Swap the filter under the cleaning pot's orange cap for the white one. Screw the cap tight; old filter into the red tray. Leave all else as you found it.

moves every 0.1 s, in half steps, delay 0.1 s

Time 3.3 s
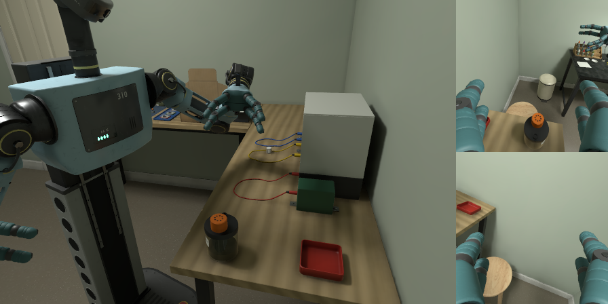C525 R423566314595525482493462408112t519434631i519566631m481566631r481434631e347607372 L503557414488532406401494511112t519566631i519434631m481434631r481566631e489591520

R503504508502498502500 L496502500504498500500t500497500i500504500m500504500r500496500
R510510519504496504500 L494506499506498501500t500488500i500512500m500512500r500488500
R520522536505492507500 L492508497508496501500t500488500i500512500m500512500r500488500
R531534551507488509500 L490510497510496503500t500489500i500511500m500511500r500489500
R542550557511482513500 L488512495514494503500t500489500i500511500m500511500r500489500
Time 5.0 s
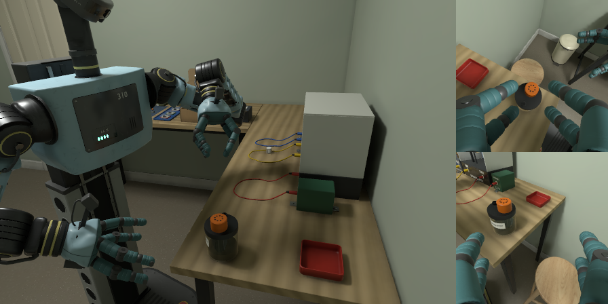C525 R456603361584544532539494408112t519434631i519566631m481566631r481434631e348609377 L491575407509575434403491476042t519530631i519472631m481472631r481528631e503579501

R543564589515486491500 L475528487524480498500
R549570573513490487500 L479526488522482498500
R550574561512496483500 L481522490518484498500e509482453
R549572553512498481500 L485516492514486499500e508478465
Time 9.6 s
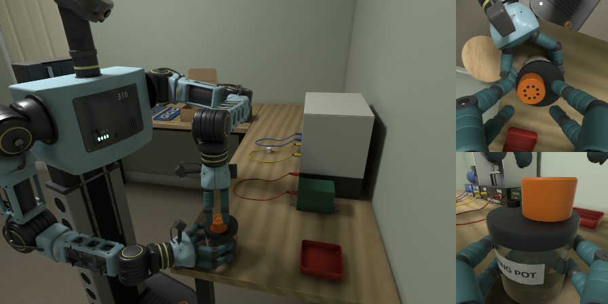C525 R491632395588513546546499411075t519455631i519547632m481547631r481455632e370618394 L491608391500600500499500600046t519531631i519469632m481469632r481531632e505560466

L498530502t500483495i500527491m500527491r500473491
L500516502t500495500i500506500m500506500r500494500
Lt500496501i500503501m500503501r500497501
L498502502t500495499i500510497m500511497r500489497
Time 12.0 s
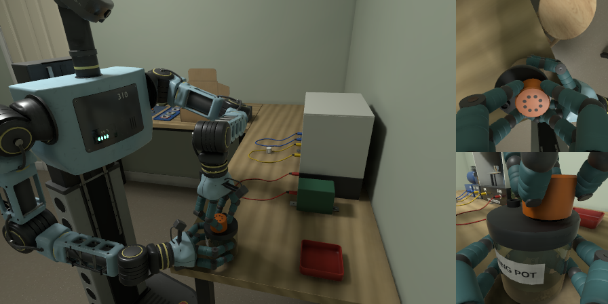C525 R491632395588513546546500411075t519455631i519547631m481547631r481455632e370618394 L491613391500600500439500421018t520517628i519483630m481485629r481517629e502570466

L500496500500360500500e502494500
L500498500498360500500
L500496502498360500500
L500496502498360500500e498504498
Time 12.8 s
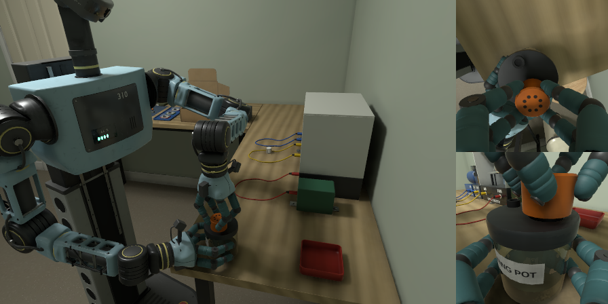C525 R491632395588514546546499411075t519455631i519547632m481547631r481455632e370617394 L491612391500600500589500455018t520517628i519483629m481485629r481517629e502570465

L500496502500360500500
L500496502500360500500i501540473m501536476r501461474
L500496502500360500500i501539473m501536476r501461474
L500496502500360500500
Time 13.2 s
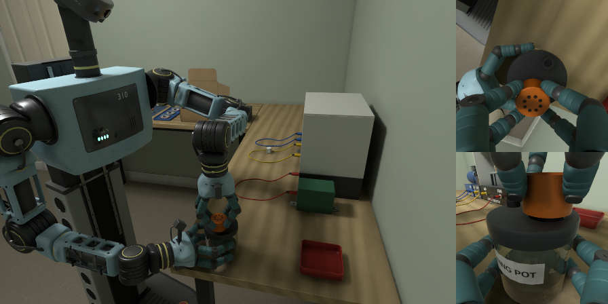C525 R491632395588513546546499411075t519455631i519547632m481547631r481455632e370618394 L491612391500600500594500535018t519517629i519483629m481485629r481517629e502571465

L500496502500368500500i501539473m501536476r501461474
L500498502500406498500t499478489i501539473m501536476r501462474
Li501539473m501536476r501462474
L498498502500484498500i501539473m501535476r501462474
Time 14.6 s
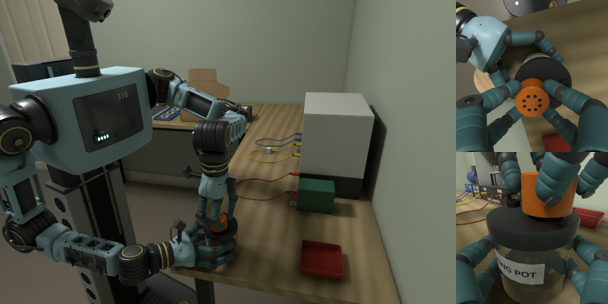C525 R491632395588513546546499411075t519455631i519547632m481547631r481455632e370618395 L491612391500600500554500584028t520522629i519478630m481480630r481522630e501573465

L498500502500624500500t499500500i500499500
L498500502500636500500t500499500
L500498502500640500500
L500498502500640500500t500499500
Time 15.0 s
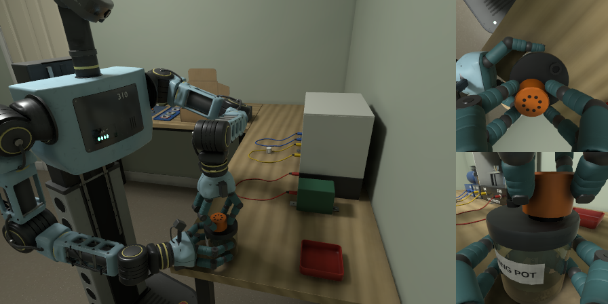C525 R491632395588513546546499411075t519455631i519547632m481547631r481455632e370618395 L491612391500600500597500525029t520522629i519477630m481479630r481523630e503569466

L500498500500640500500
L498500500500640500500
L498498502500640500500
L498498502500640500500
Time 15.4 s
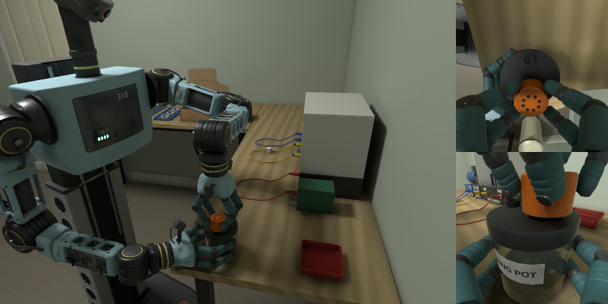C525 R491632395588513546546499411075t519455631i519547632m481547631r481455632e370618395 L491612391500600500589500454029t520522629i519477630m481479630r481523630e503567466

L500498502500640500500
L500500500498640500500
L500500502498640500500
L498498502498640500500
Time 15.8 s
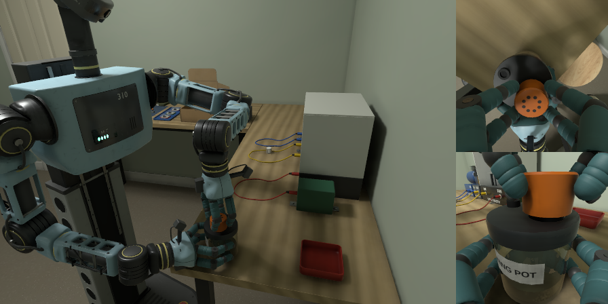C525 R491632395588513546546499411075t519455631i519547632m481547631r481455632e370618394 L491612391500600500526500403028t520522629i519477630m481479630r481523630e504564466

L498498502500640500500m500501499
L500498502500640498500
L500498500500640498500
L498500500500640500500
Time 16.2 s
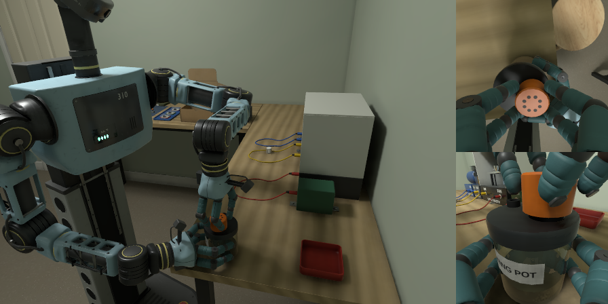C525 R491632395588513546546499411075t519455631i519547632m481547631r481455632e370618394 L491612391500600500446500416028t520522629i519477630m481479629r481523630e505561466

L498500502500640500500
L498498502500640500500
L500498502500640500500m500500501
L500500500500640500500
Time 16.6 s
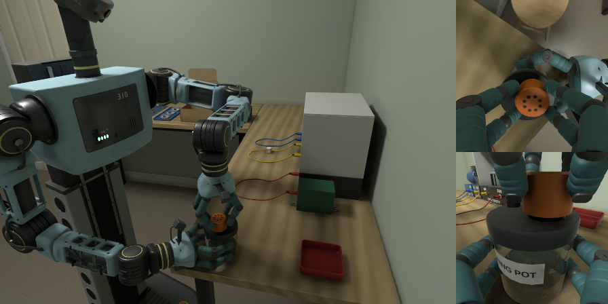C525 R491632395588513546546499411075t519455631i519547632m481547631r481455632e370618394 L491612391500600500400500493028t520522629i519477630m481479629r481523630e505559466

L500500500500640500500
L498498500500640500500t500501500i500499500m500498500r500501500
L498498502500640500500t499503501i500497500m500496500r500503500
L498498502500640500500t499499502i500503501m500502501r500497501
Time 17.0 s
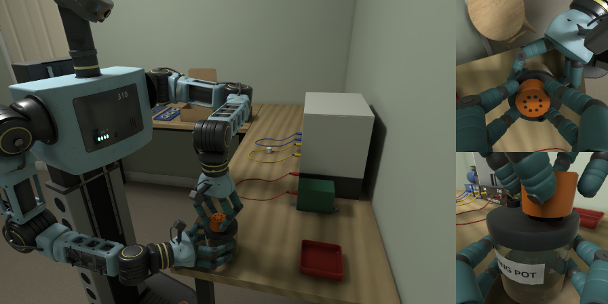C525 R491632395588513546546499411075t519455631i519547632m481547631r481455632e370618394 L491612391500600500427500569030t519523629i519476630m481478630r481524630e505557466

L498500502500640500500t499499502i500503501m500502501r500497501
L500500502500632500500t500497501i500503501m500502501r500497501
L500500502500594500500r500499500
L500498502500550500500t500485495i500522491m500522492r500478491
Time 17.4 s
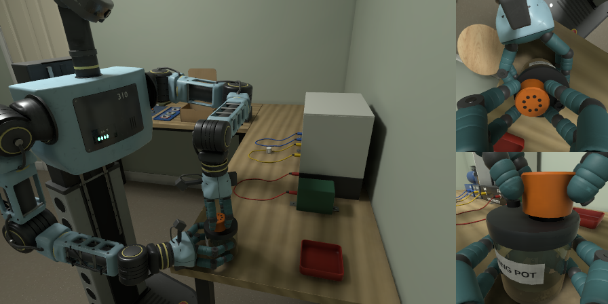C525 R491632395588513546546499411075t519455631i519547632m481547631r481455632e370618394 L491612391500600499495501600026t519521631i519478631m481479631r481521631e506556466

Lt500472486i500541475m500540476r500459475
L498498500500496500500t500472485i500541473m500540474r500460474
L498496500500456500500t499480491i500532482m500531483r500469483
L498496502500414500500t499485494i500527487m500524488r500475488
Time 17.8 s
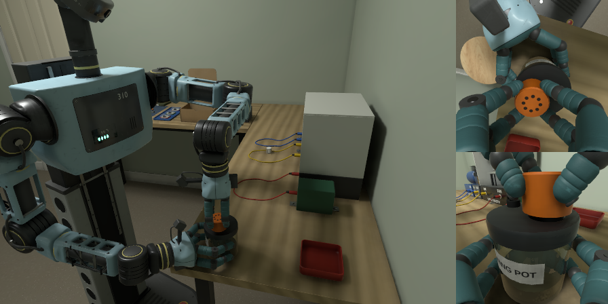C525 R491632395588513546546499411075t519455631i519547632m481547631r481455632e370618395 L491612391500600500495500600018t520516629i519482630m481484629r481517630e506556466

L498496502500384500500t498487495i500524489m500522490r500477489
L498496502500372500500t499485494i500526487m500524488r500475488
L498496500500368500500t499484493i500528486m500526487r500473486
L498496500500368500500t499483492i500530485m500528485r500471485
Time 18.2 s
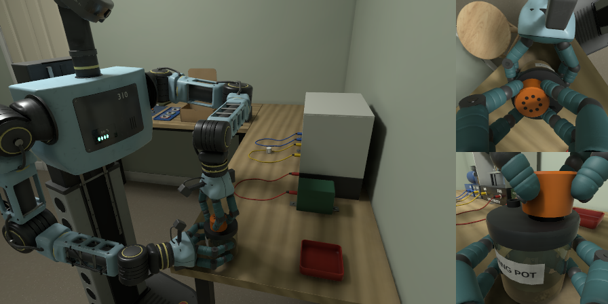C525 R491632395588513546546499411075t519455631i519547632m481547631r481455632e370618394 L491612391500600500439500579019t520517629i519482630m481484630r481517630e506557466

L498496500500368500500t499484493i500528486m500526486r500473486
L498496502498368500500m500525487r500473487e498516500
L498496502498368500500t499485494i500527487r500474487
L500496502498368500500m500525488
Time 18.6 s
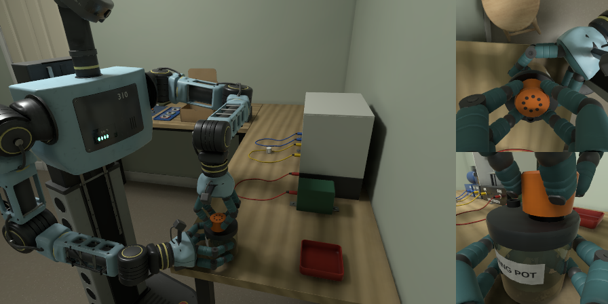C525 R491632395588513546546500411075t519455631i519547632m481547631r481455632e370618394 L491612391500600500400500503019t520517629i519482630m481484630r481517630e505559466

L500496500500368500500i500526488m500524488r500475488
L500496500500366500500
L500496500500366500500
L500496500498368500500
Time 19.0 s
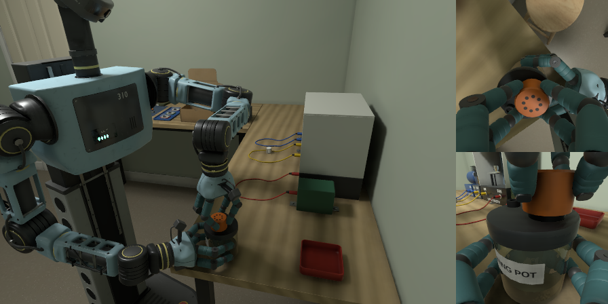C525 R491632395588513546546500411075t519455631i519547632m481547631r481455632e370618394 L491612391500600500427500431019t520517629i519482630m481484630r481517630e505561466

L500496502498368500500
Ri500438477m500438477r500559478 L498496502500368500500t499486495i501525489m501523489r501476489
L498496502500368500500
L500496500500368500500
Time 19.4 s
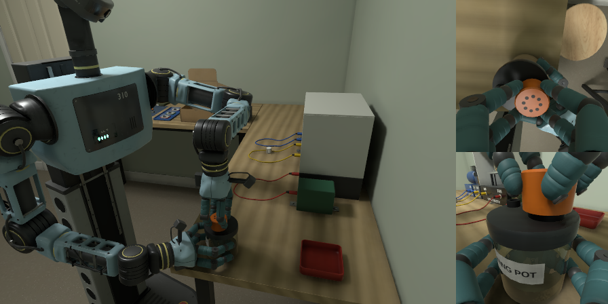C525 R491632395588514546546500411075t519455631i519547631m481547632r481455632e370618394 L491612391500600500487500401019t520517630i519482630m481484630r481517630e505562466

L500496500500368500500
L500496502500368500500t499487495i501523490m501521490r501477490
L500496502500368500500i501522490r501478490
L500496502500368500500t499488495i501522490m501520491r501479490
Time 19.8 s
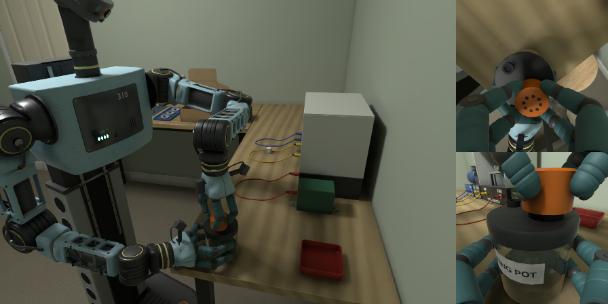C525 R491632395588514546546500411075t519455631i519547632m481547632r481455632e370618394 L491612391500600499568500426019t519518630i519482630m481484630r481517630e504564466

L498496502500368500500i501522490m501520491
L498496502500368500500
L498496502500368500500
L500496502500368500500t499487495i501523490m501521490r501477490
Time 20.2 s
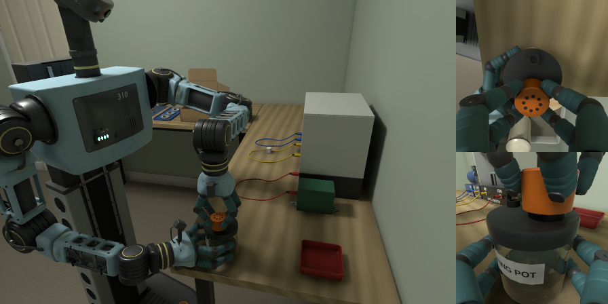C525 R491632395588514546546499411075t519455631i519547631m481547632r481455632e370618394 L491612391500600499600500496019t519518630i519482630m481483630r481517630e504567466

L500496502500368500500
L498496502500368500500i501524489m501522490r501477489e490524495
L498496502500368500500
L498496502500374500500
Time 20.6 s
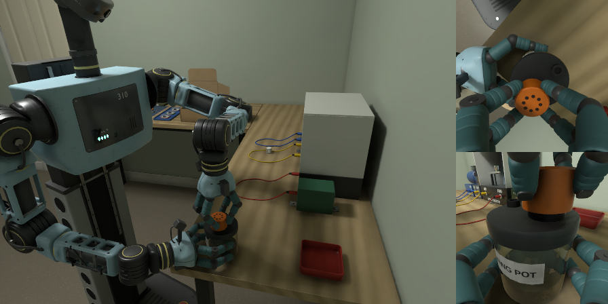C525 R491632395588514546546499411075t519455631i519547631m481547632r481455632e370618394 L491611391500600499580500560019t519518630i519482630m481484630r481517630e503569466

Rt500542490i500438476m500438476r500559477 L498496502500410500500i501523490m501521490r501477490
L498496502500452500500
hold
hold
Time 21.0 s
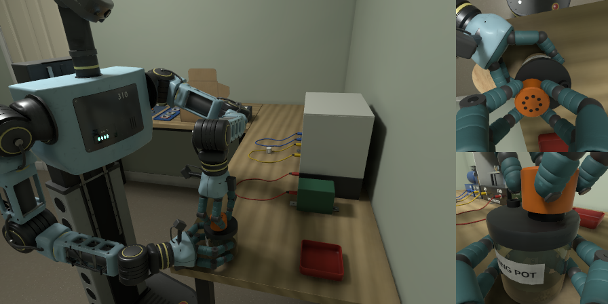C525 R491632395588513546546499411075t519455631i519547631m481547631r481455632e370618395 L491611391500600500542500591019t519518630i519482630m481483630r481517630e502572465

hold
L498498502500502500500t499490497i501517493m501516493r501483493
L498498502500504500500t500497499i500506498m500506498r500494498
Lt500501500i500499500m500499500r500501500
L500498502500508500500t500503500i500497500m500497500r500503500
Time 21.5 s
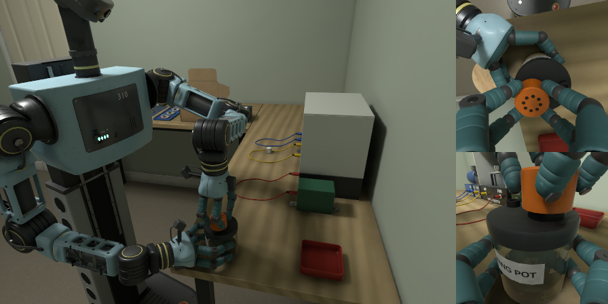C525 R491632395588513546546499411075t519455631i519547631m481547631r481455632e370618395 L491611391500600500543500590021t519518630i519481630m481482630r481518630e502572465

L500498502500538500500t500505500i500495500m500496500r500505500
L500498500500574500500t499508500i500493500m500492500r500508500
L498498500500602500500t499509501i500492501m500491501r500508501
L498498500500612500500t499504501i500495501m500492501r500505501
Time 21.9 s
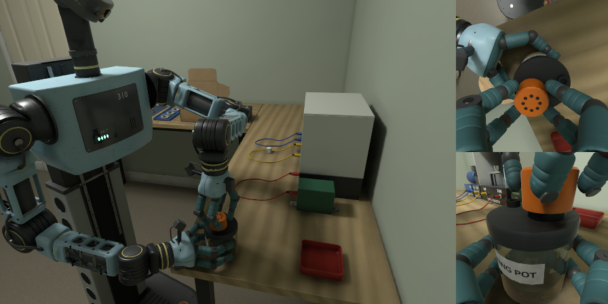C525 R491632395588513546546499411075t519455631i519547631m481547631r481455632e370618395 L491611391500600500571500570036t519526630i519474631m481475630r481525630e502570465

L498498502500614500500i500498501m500497501
L500498502500614500500
L500498502500614500500i500501500
L500500502500614498500t500495500i500506500m500505500r500495500
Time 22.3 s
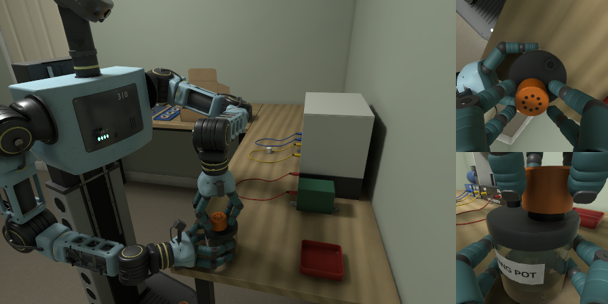C525 R491632395588513546546499411075t519455631i519547631m481547631r481455632e370618395 L491611391500600500599500510039t518527631i519472632m481472631r481527631e503567466

L498500502500614500500m500505500
L498500502500608500500t500495500i500506500m500506500r500495500
L498498502500576500500t500495500i500505500m500506500r500495500
Lt500496499i500507498m500507498r500494498
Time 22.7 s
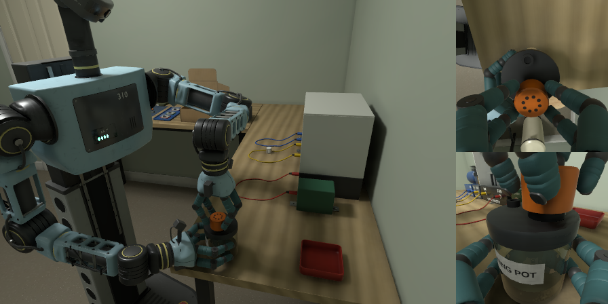C525 R491632395588513546546499411075t519455631i519547631m481547631r481455632e370618395 L491611391500600500589500455028t518522631i519478632m481477631r481523631e504566466

Lt500484494i500525489m500524490r500476490
L498498500500496500500t500481492i500530485m500529486r500471486
L500498500500462500500t500484493i500526487m500527487r500474488
L500496500500426500500i500524489m500524489
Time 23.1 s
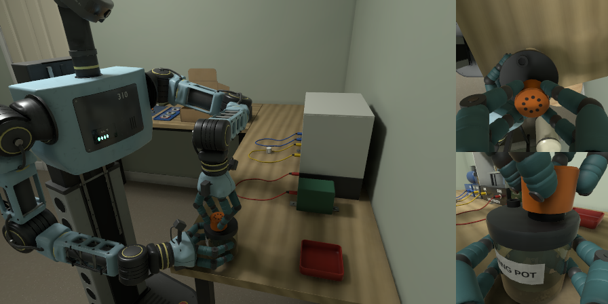C525 R491632395588513546546499411075t519455631i519547631m481547631r481455632e370618394 L491611391500600500587500451018t519517629i519483630m481482630r481518630e504565466

L498496502498398500500t500487495r500476489
L498496502500388500500t499486494i500527487m500526487r500473487
L498496502500386500500t499484493i500529485m500529485r500471485
L500496500500386500500t499483493i500530484m500530484r500470484
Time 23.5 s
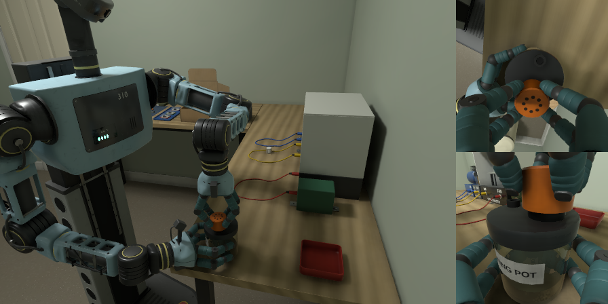C525 R491632395588513546546499411075t519455631i519547631m481547631r481455632e370618394 L491611391500600500600500502017t519517629i519483630m481482630r481518630e504567466

L500496500500386500500m500529485r500470485
L500496500500386500500t499484493i500529485r500471485
L500496502500386500500i500528486m500528486r500472486
Rt500541491i500438477m500439477r500558478 L498494502500392500500t499485494i500527486m500527486
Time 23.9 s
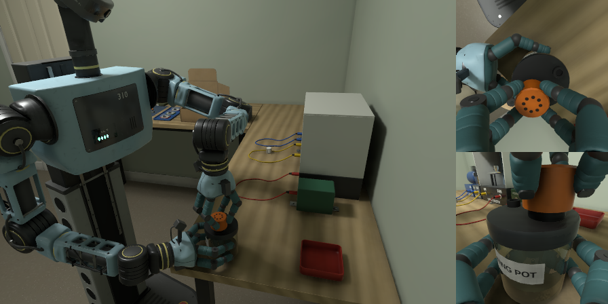C525 R491632395588513546546500411075t519455631i519547631m481547631r481455632e370618394 L491611391500600500571500570017t519516629i519483630m481482630r481518630e503569465

L498492502500422500500t499486494m500526487r500473487
L498490502
L498490502
Rt500542490i500438476m500438476r500559477
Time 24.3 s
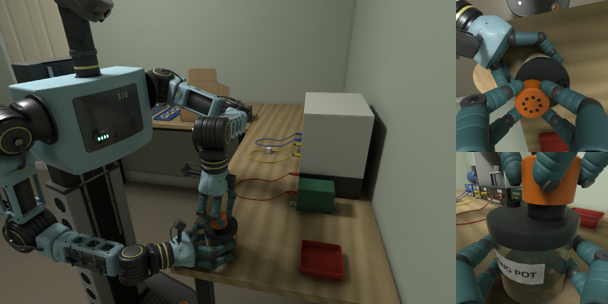C525 R491632395588513546546499411075t519455631i519547631m481547631r481455632e370618394 L491610391500600500543500590017t519517629i519483630m481482630r481518630e502570465

hold
hold
L500488502
L500476502500502500500
L505466511500520500500
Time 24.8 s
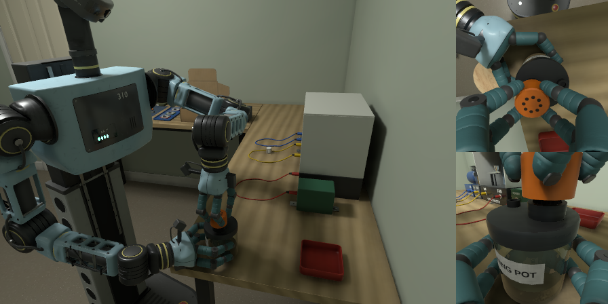C525 R491632395588513546546499411075t519455631i519547631m481547631r481455632e370618395 L491609391500600500543500590017t519517629i519483630m481482630r481518630e502569465

L510464519500542498500e516468518
L519476532500570498500e523462532
L524492543500590500500e527456547
L527508549502602500500
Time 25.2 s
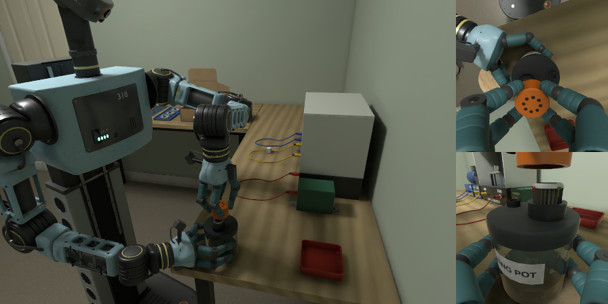C525 R491632395588513546546499411075t519455631i519547631m481547631r481455632e370618394 L493604394501600499566500575017t519517629i519483630m481482630r481518630e506564470

L529516551502608500500
L529522549500608500500
L529528549500610500500
L529532549500608500500
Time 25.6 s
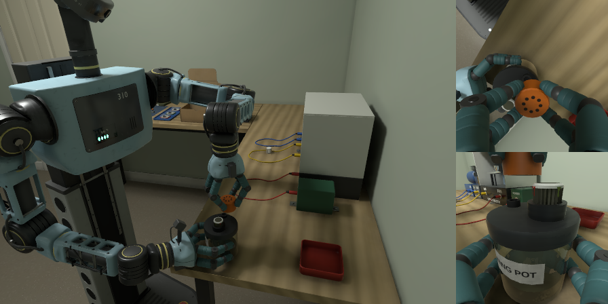C525 R491632395588513546546499411075t519455631i519547631m481547631r481455632e370618394 L498606402500600500596500530017t519517629i519483630m481482630r481518630e508562477

L527538549502608500500
L527544549502608500500
L527552549502608498500
L527566549500608498500
